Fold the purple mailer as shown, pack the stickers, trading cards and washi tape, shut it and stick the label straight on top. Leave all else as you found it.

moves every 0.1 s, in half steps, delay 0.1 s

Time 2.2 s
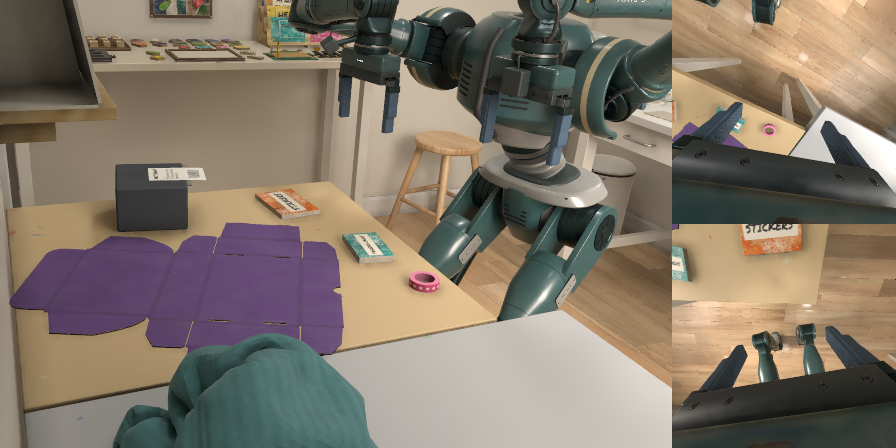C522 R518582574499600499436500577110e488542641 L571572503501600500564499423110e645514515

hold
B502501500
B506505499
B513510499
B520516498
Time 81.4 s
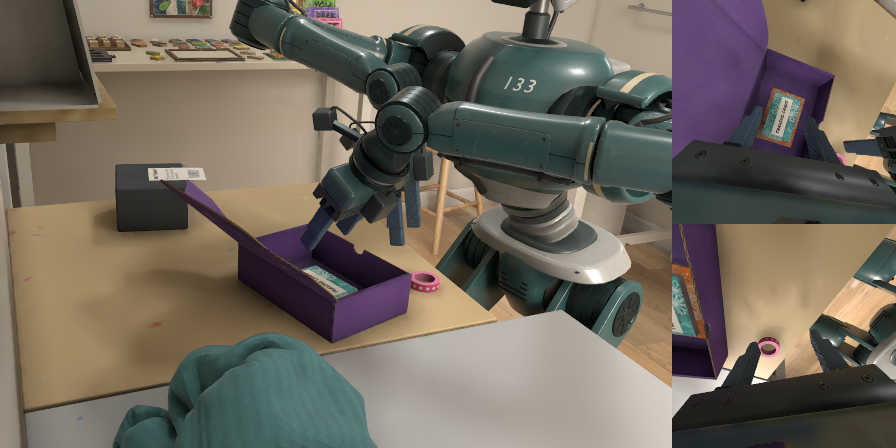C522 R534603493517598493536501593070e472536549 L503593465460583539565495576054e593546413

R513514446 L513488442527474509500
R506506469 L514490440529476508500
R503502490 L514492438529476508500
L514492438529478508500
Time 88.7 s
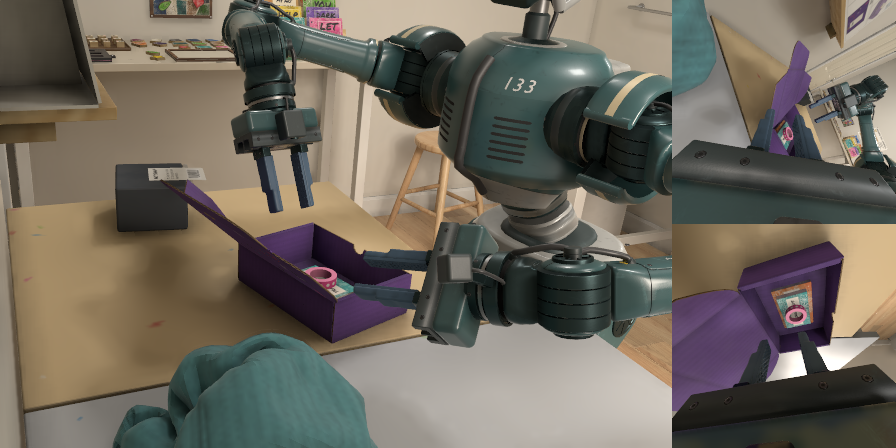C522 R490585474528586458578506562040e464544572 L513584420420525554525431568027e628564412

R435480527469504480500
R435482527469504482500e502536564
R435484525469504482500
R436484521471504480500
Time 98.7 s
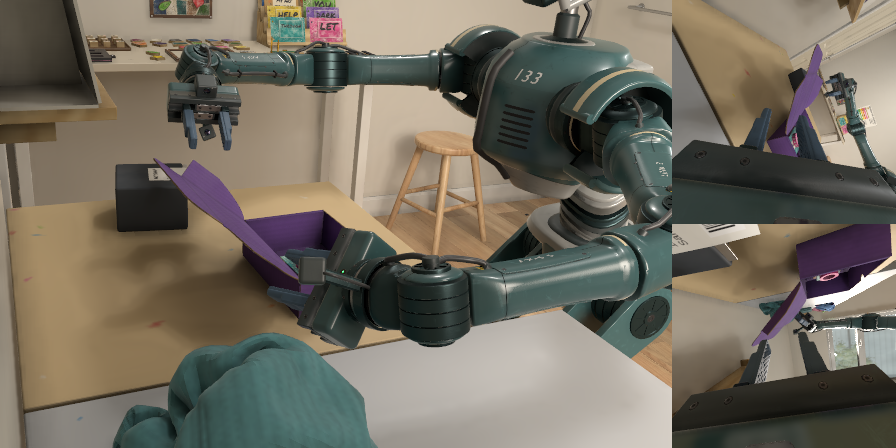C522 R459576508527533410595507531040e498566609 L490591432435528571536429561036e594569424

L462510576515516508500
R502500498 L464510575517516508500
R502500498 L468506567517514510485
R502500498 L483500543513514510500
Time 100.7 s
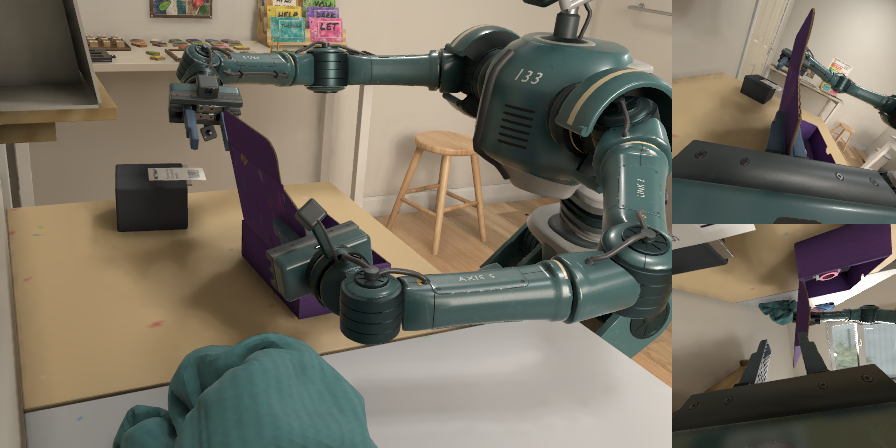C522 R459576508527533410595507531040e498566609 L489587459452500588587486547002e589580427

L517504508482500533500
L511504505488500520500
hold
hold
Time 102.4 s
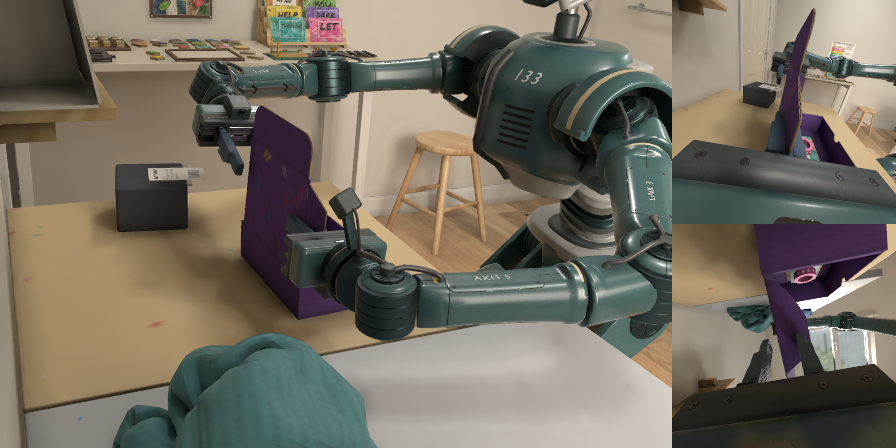C522 R478580492543534416588507548026e499568597 L492587460452500588588507548002e592581427

R506498471500500502483
R502500484500494502500
R499500494500490500488
R498500498500490500500
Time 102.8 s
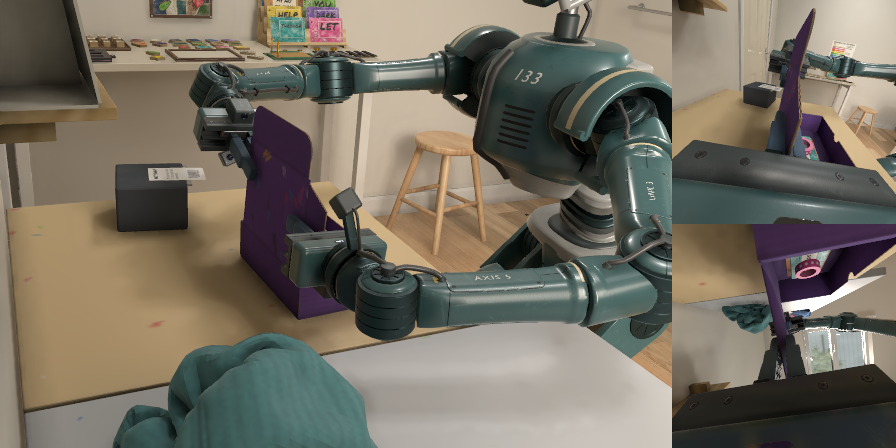C522 R479580488545534418586507550007e500568593 L492587460452500588587507548002e592581427

R498502498500492500500 L500502502500500500520
L500498498500494500500
R500502500 L501490490500486500534
L519490457500480500500
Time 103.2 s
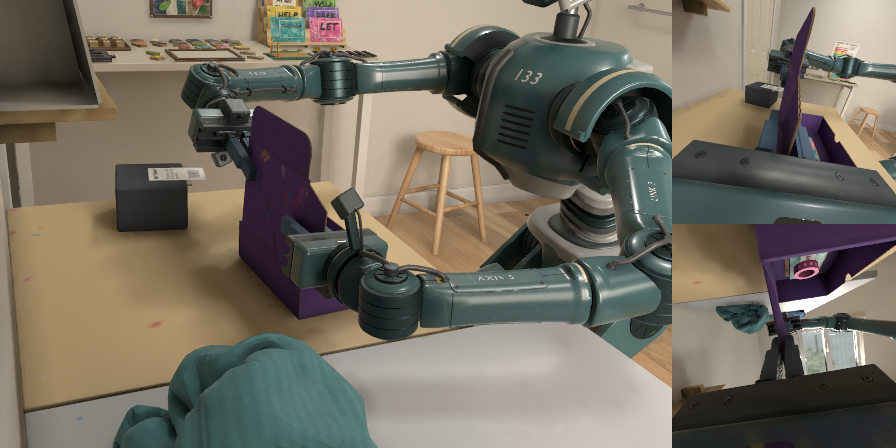C522 R478580487549534420584507554006e501567588 L492586460448500585585507552025e595580426

L538496422502478500523
L548498403502484502500
L540500404500492502500
L495498418
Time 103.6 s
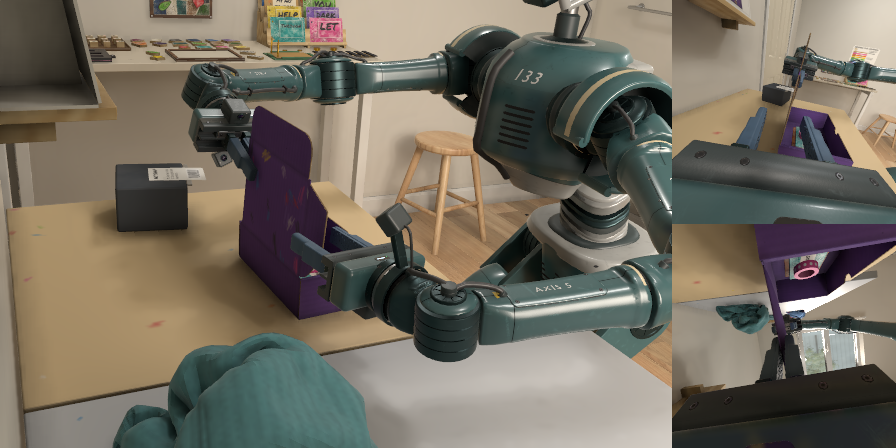C522 R478580488549534420584507554006e501567588 L501585441438499578578507562048e605577424

L454496440
L450496476
L471498506
L480500531e496496501
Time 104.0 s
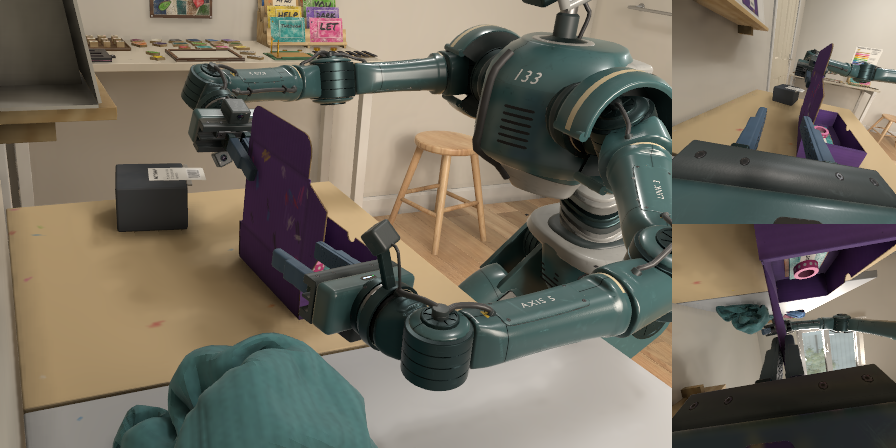C522 R478580488549534420584507554006e501567588 L494585434438499578578507562048e595579426

L478500545
L486500534
hold
hold
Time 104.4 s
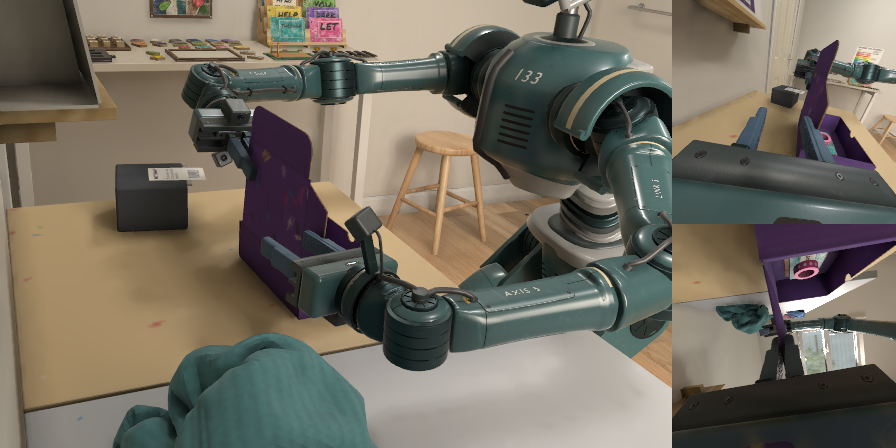C522 R478580488549534420584507554006e501567588 L491585441438499578578507562048e594579426

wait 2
L498500500
L500500502
L516502514500502500500
L530504528500504498500
L531502536500506498500
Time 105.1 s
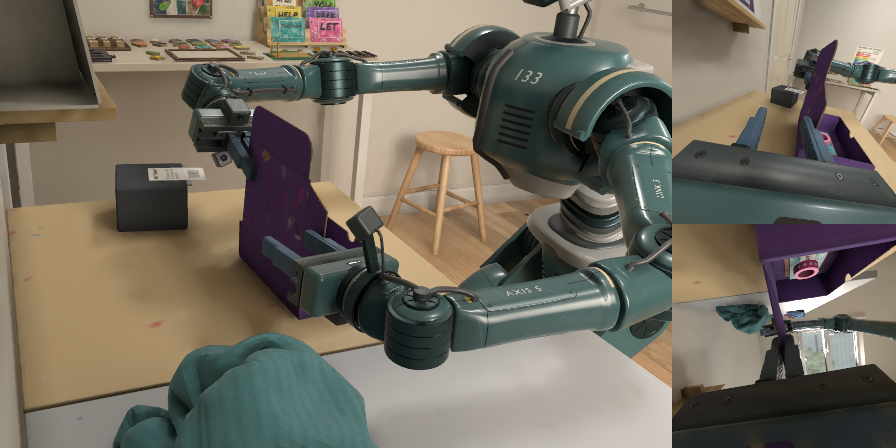C522 R478580488549534420584507554006e501567588 L492585442438499579578507562048e596579426

L522502542500510500500
L509502551500514500500
L498504559500516500495
L484502559498514500500
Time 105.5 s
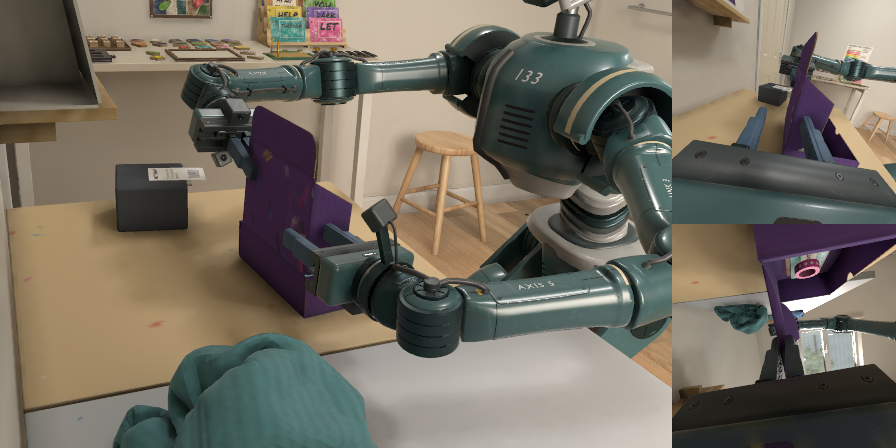C522 R479580488550534420583507555006e501567587 L497585450443499582582507556048e600579425

L477502552498512500475
L477500539500512498500
L481500527500510498460
L490500513500508500460
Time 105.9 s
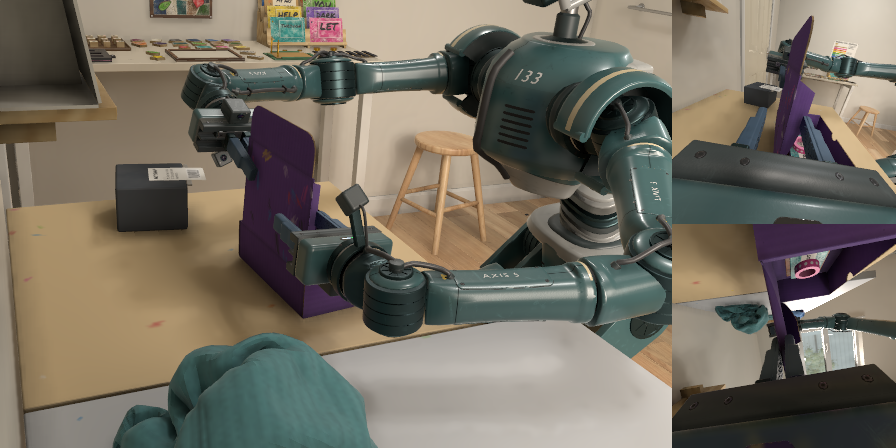C522 R478580488549534420584507554006e501567588 L493586461452500588588507548048e593581427

L499500504500506500479
L501500496500498500500
L505500489500488500511
L515500476
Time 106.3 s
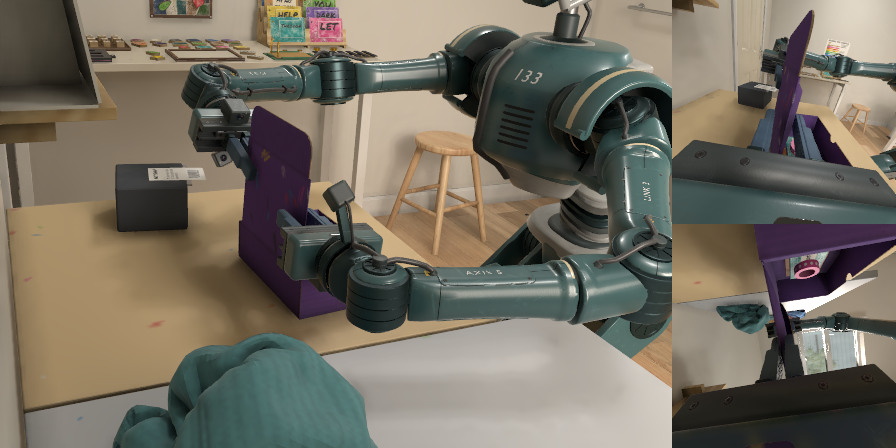C522 R478580488549534420584507554006e501567588 L492586462454501589589507546031e592581427

L526500464500492502509
L533502447502484502500
R502502500500498502500 L538498436500472500500
R508504503494498515500 L541484440487478494500
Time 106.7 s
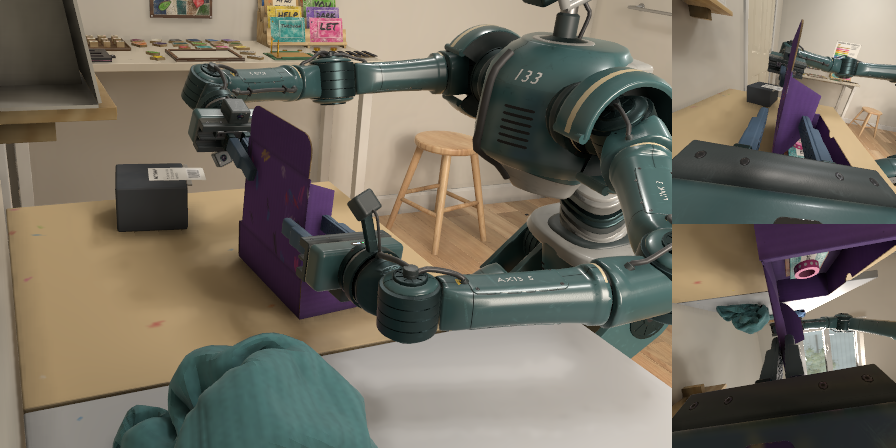C522 R478580488549534420584507554006e501567588 L497586455447500585584507553044e599580425

R515506508488496528500 L538468451474490487500
R520510514482498535500e488514562 L534452465468496486500
R522512513482500535500 L531444478468496484460
R522514513482502535500 L526438501468498484460
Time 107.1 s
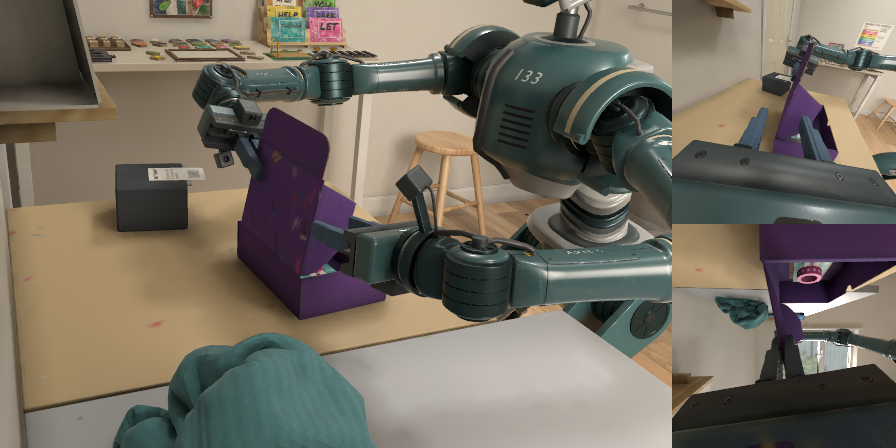C522 R482580489543534416580529553006e499570599 L506578444438519576579511561044e613568423

R522516513482502533500 L517438522468498484460
R522518513480502533500 L506446546465498482465
R522520513480502533500 L500456561465496482500
R522526511480500535500 L493472571468496484500
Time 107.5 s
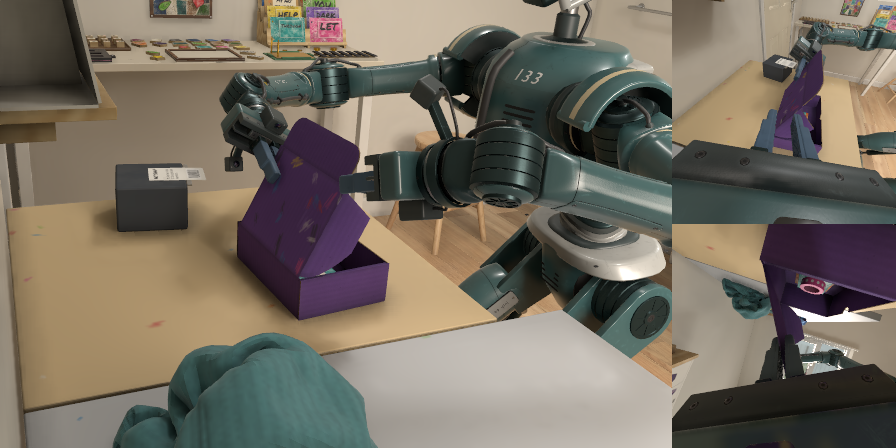C522 R486582492533530411571554545006e499575610 L509566450441545567579516559012e611564423

R524538511481500537500 L490486576468496484500e453486498
R519544510481500539500 L486498578468496484500e441482500
R521552509485498536500 L488504580468496484500
R519552506493498523500 L488514576468496484500
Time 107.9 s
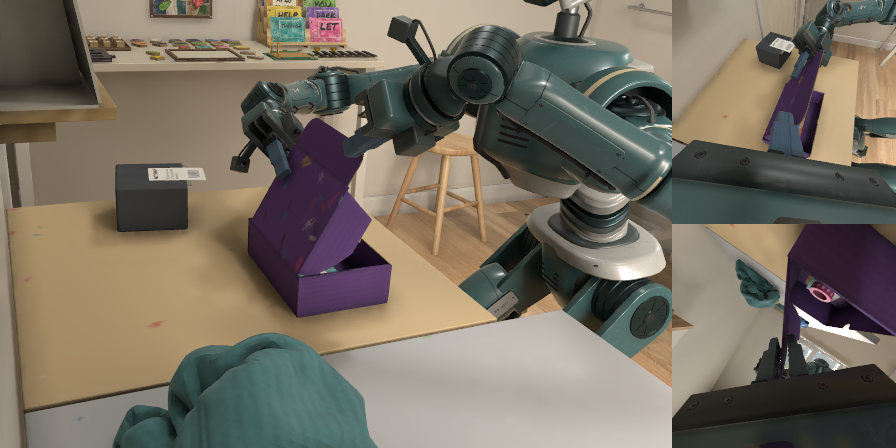C522 R489582494525523406555577533014e501581616 L507563467446566552580521557000e600560423

R514552502 L487520572468496484500
L489526568468496484500
R508546501504498501500 L492530566467498482500
L496534559467498482500
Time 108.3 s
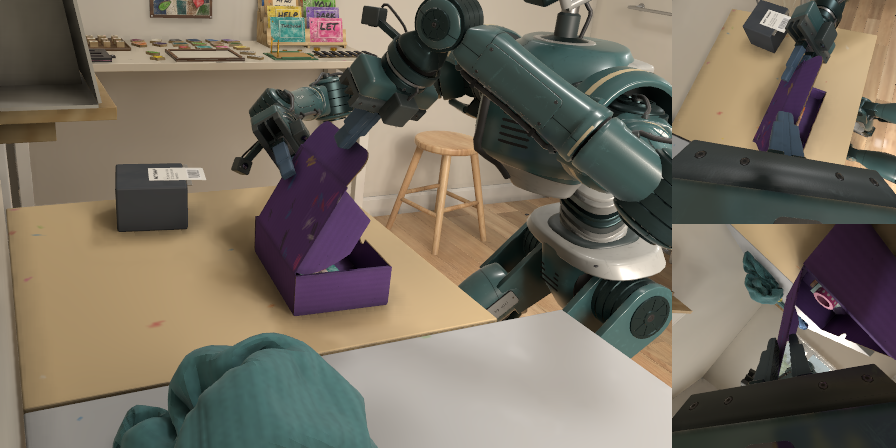C522 R490583495523521405550581530016e501582617 L505566480452580535580525554000e587557425

L495538553469498482500
L498538545469498482500
L498534533472498484500
L498520518483498490500
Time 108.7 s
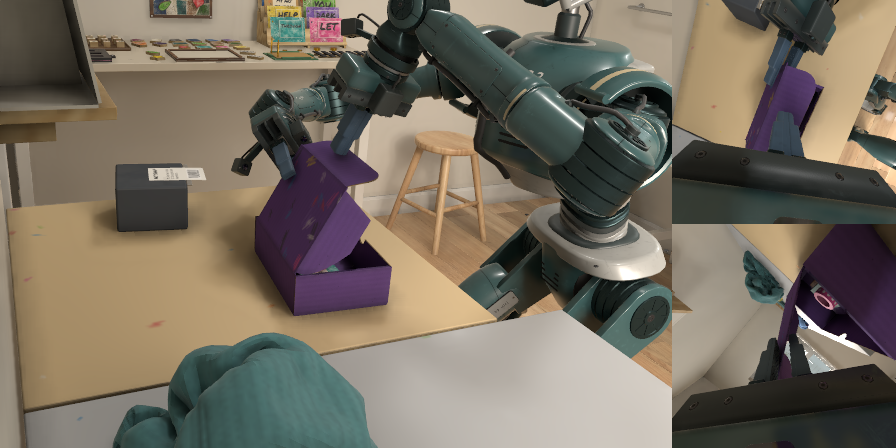C522 R490583495524520405550581530016e501583617 L505572491462592513583527549000e571552432

L499510506
L498506500500500498500
hold
hold
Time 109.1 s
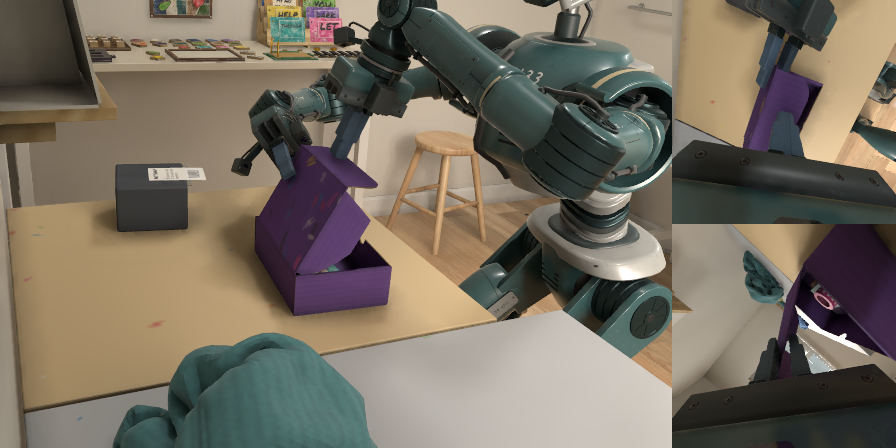C522 R490583495524520405550581530016e501583617 L505574494466594504583528548000e566550436

hold
R506538499513502490500 L506466487506504499500
R502532500517506478500 L516432472510508501500
R500526500520508471500 L525426448510508503500
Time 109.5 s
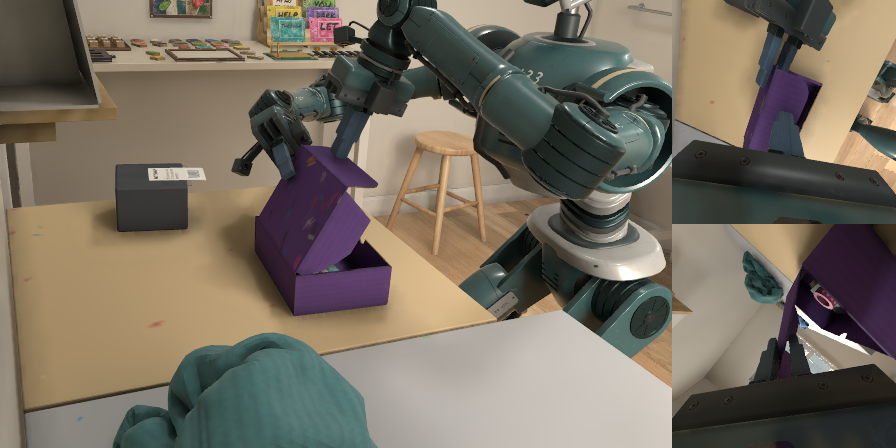C522 R490583495524521405553579531015e501582617 L505572493466594506584527547000e567550435

R498518498520508471500 L527442430510508503500e562492468
R496512499521508473500 L527462412510508503500
R496504499521508473500 L527478402510510503500
R494498499518510471500 L523504396510510503500
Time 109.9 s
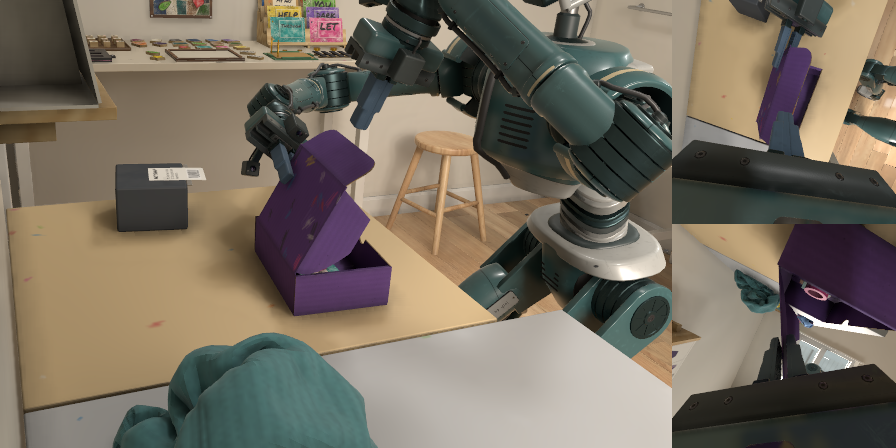C522 R489584494524527407571561536009e500577617 L511559479464592515586526544000e579548429

R492492499517510474500 L517524399510508503500
R494492499510506485500 L507550412510508503500
L497570430508508503500
L486584457508508503500
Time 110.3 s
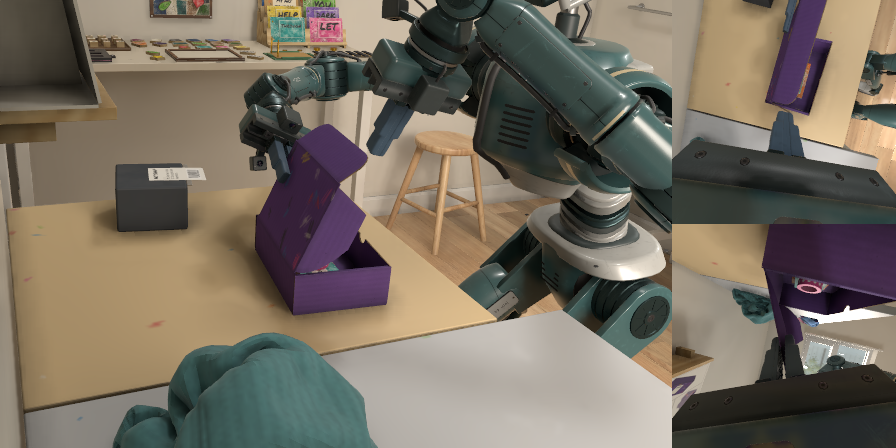C522 R489582494524533409583542537006e499571615 L515563458464590525588524540000e594555424

L482584484508508503500
L480574505508508503500
L483558512508508503500
L491534509
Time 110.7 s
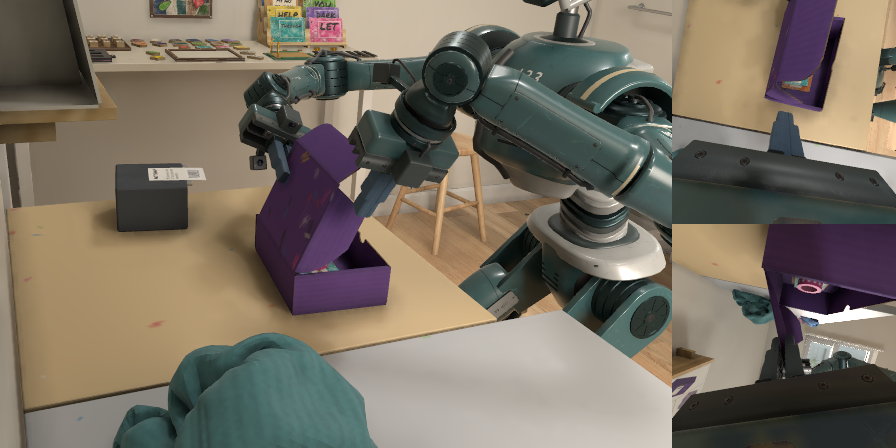C522 R488583494524533409583542537006e499571615 L512580453464587533590524536000e600561423

L496512503502502502500
hold
hold
hold
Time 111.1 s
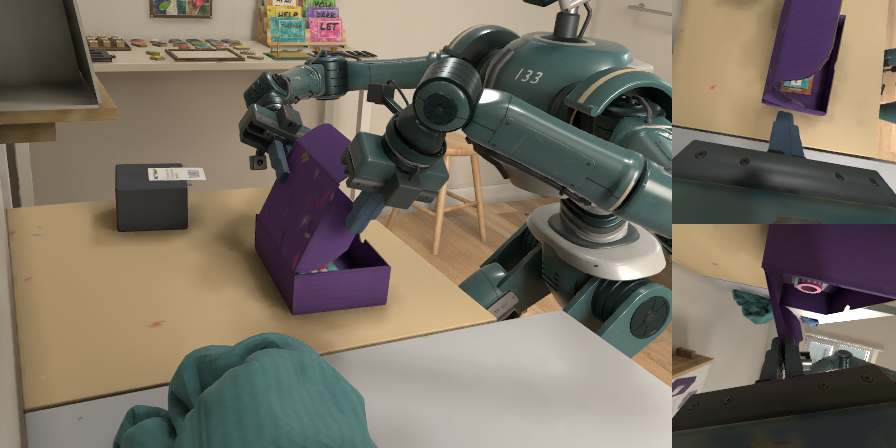C522 R488583494524533409583542537006e499571615 L511584454463586536591524534000e601562423

L494502517
L488502534
L489502536500502500500
R500500502500500502500 L495502527e490496501
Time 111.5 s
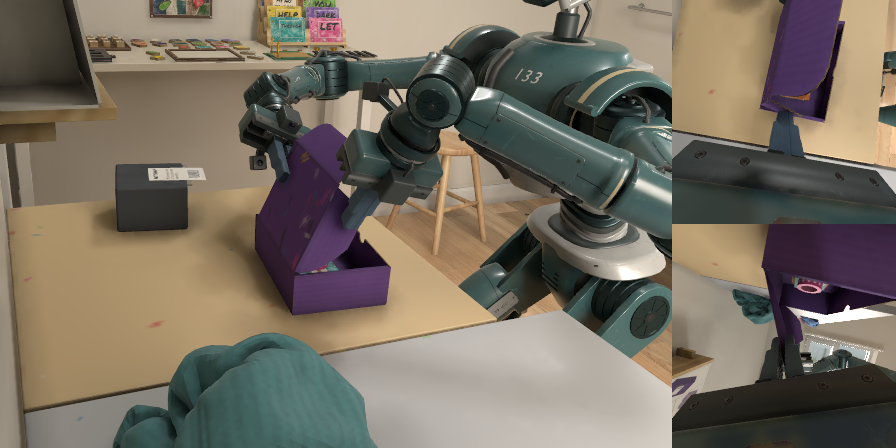C522 R488583494524533409583542537006e499571615 L509585459464586536591524534000e598563423

R506504503498502512500 L506510515e508492497
R513510504491502523500e501496520 L515518510e518500500
R519514506488502530500e503502526 L519524506e522506497
R519514506488502532500e506508527 L517526506
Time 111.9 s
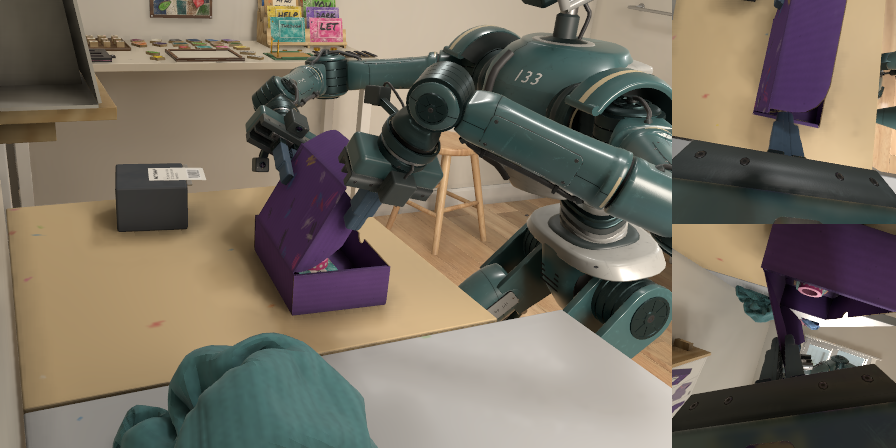C522 R491584495518531407576556533006e499571619 L511588462464586537591524534000e600563423

R519516508488502534500 L517526506
R519518506488500534500 L515526504
R517518506488498534500 L510528503
R515518504490498530500 L508526501
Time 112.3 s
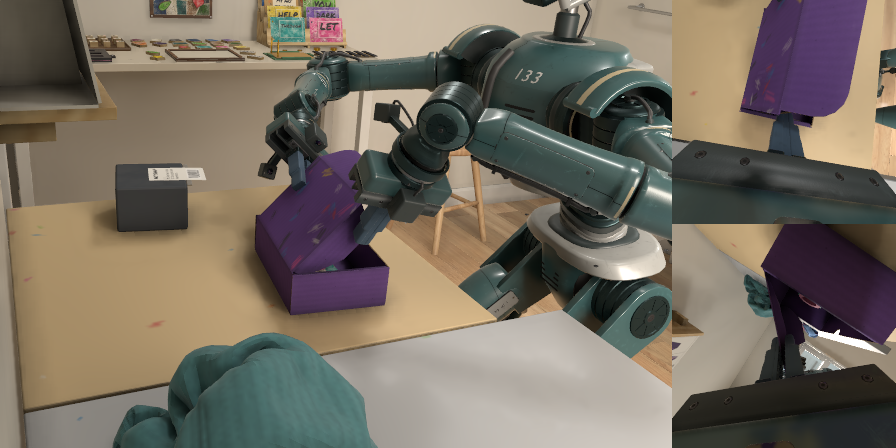C522 R494587496511526404562573527006e500572623 L514593463463586537591524534000e604563423

R510512503494498519500 L509516489
L511496474
R502500500500500500500 L513458476496498499500
L515424488490498497500
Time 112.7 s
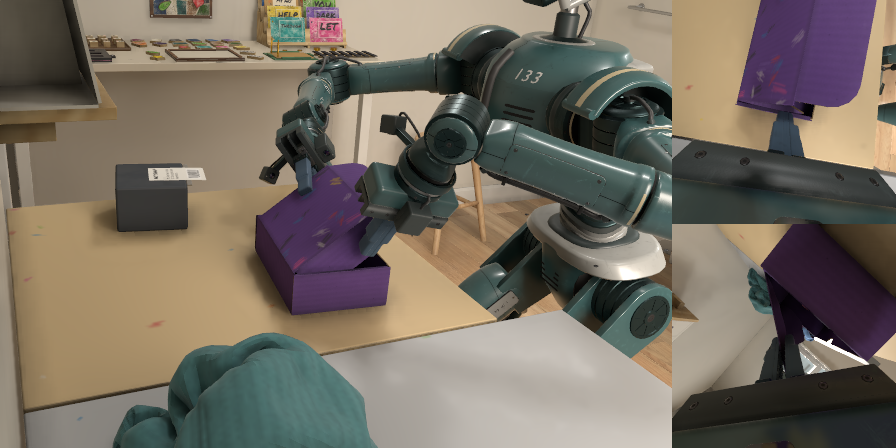C522 R496589497509523403554581524006e501575625 L516594460464586536591524534000e607563423

L513408508488496498500
L510410529488496498500
L505420554487498496500
L500434575487498496500
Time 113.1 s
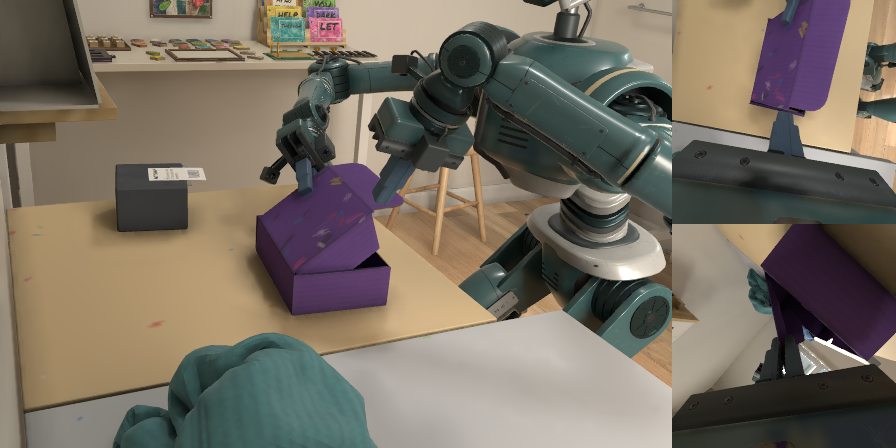C522 R496589497509523403554581524006e500575625 L519573465465590527591525534000e599558423

L492462590490496497500e422468518
L487490597490496497500e422472522
L484518593488496498500e423482526
L482536581488498498500e429492528
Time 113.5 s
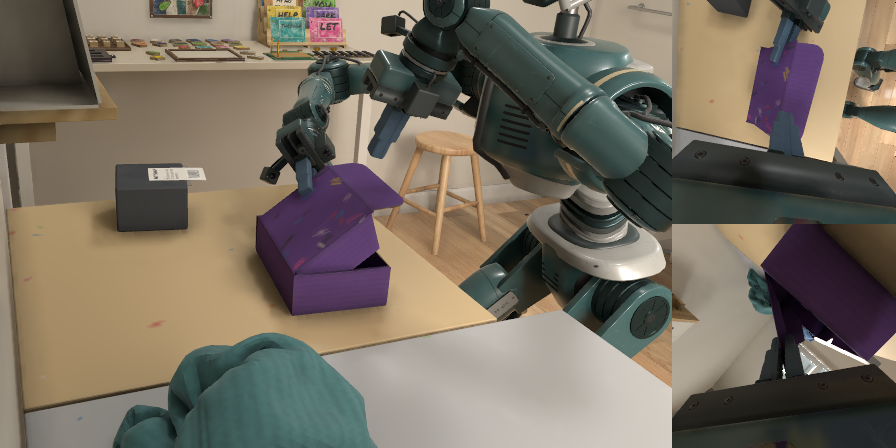C522 R496589497509523403554581524006e500575625 L516569482466592519590526534000e586554426

L484542565490498497500e441496526
L486540546490496497500
L491524525
L497510508
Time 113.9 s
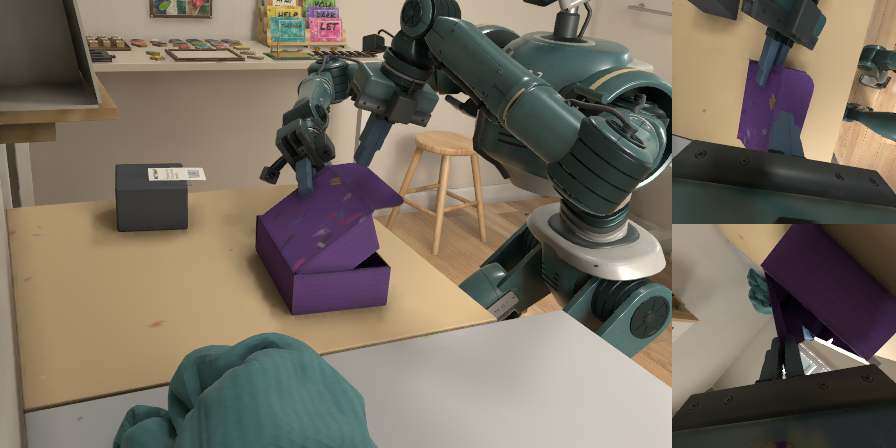C522 R495589497509523403554581524006e500574625 L513577495468594510590527534000e571552432

hold
hold
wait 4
L500498498
hold
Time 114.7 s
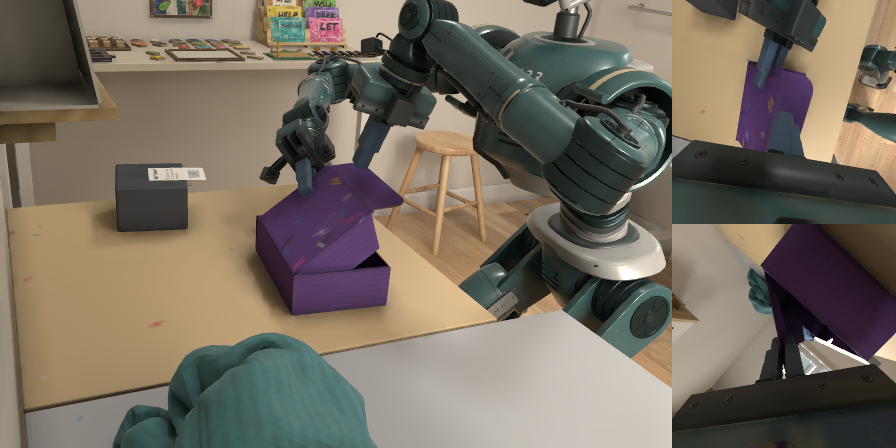C522 R496589497509523403554581524006e500575625 L513577495468594510590527534000e571552432

hold
hold
R500502500498500502500 L510532501500502500500
R500502502499502504500 L518560502
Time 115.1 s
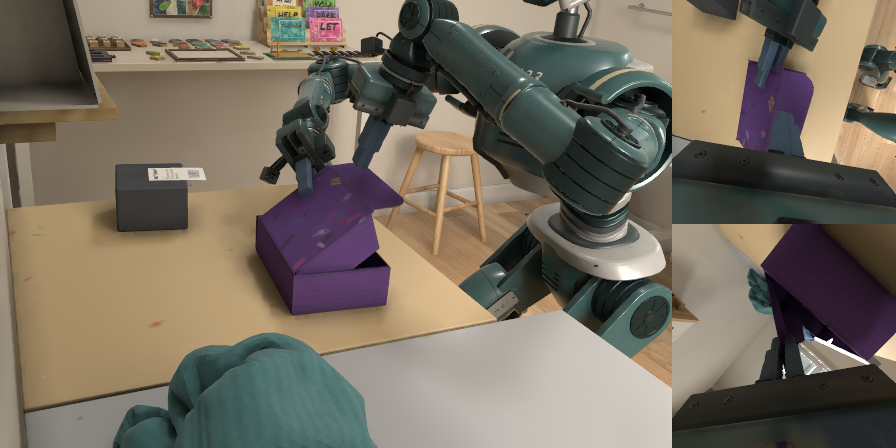C522 R496589497509523403554581524006e501575625 L514579495468594510590527533000e572553432

R502504502497502506500 L510564499
R502504502497500508500 L496550497
R502504502497500508500 L485540494
R504502501497500508500 L481532492
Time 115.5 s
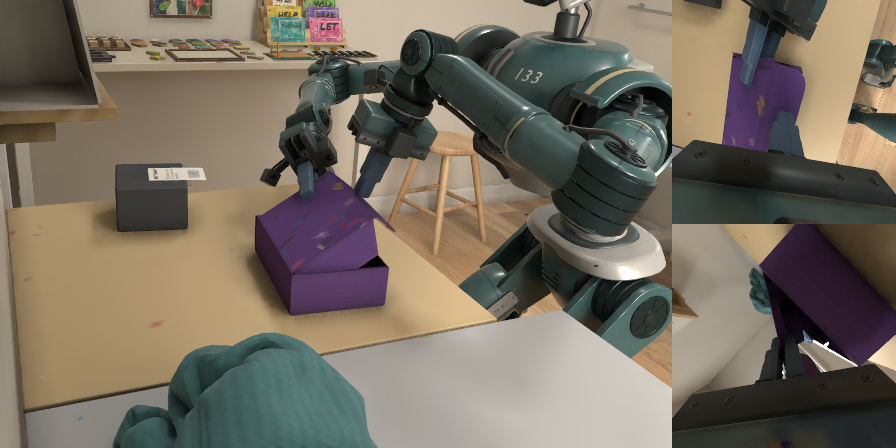C522 R496591497507522403549584523006e501575625 L514589495467594511590528533000e574558430

R506504501495500511500 L485528494
R506506501492500513500 L492526497
R510510503492498517500 L498522498
R512512502492498519500 L502522500
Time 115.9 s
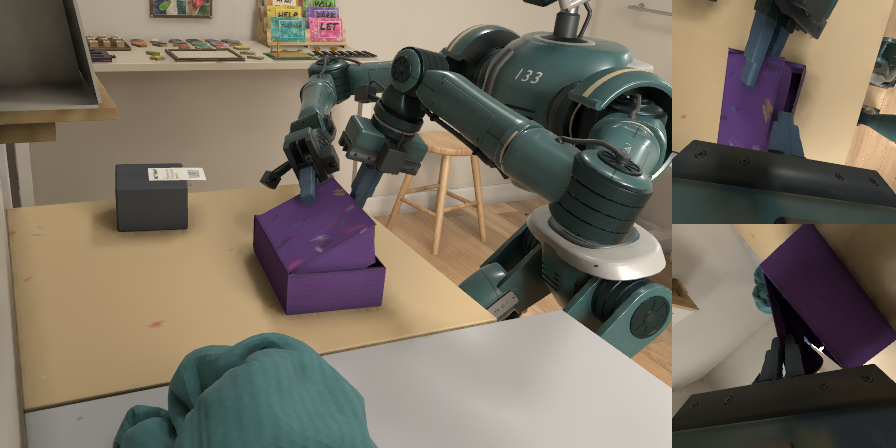C522 R496592497504519402541589519006e501575626 L512594494468594511590527533000e574560430

R512514502493498521500 L504522499
R510514501492498519500 L504518499
R508510501495498511500 L502510500
L500504500
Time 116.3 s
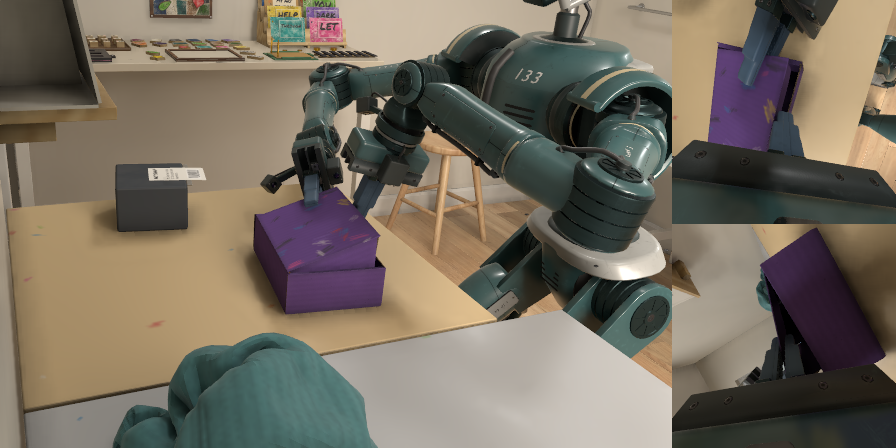C522 R497595497501514401528595514006e502578626 L513599494468594511590527533000e575562430

hold
hold
hold
R510500497500500502500 L510466499
